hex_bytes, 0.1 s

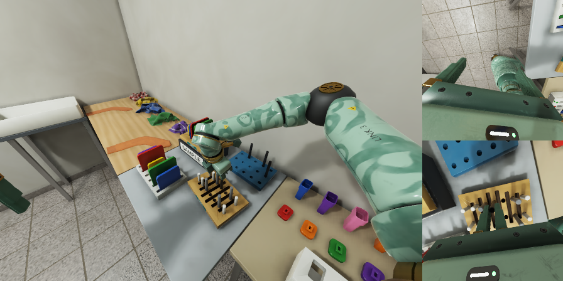R 39 418 365, 24 95 18, 57 1 -82, 11. L -411 249 121, 0 100 -1, 93 0 38, 110. Base. Head -22 35. Camera 531, 0 58 82, 100 0 0

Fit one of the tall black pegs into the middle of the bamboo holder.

8038017FA800800800C42800800800800800800000800800800800800
